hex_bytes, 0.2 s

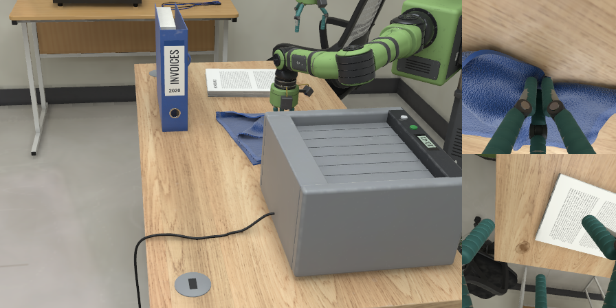R 275 614 2018, 0 100 0, -58 0 -81, 102. L 181 818 1642, 0 100 0, 89 0 -47, 7. Camera 839, 2 48 88, 100 -4 0

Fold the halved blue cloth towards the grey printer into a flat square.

800800800800800800000800800800800800800F4D
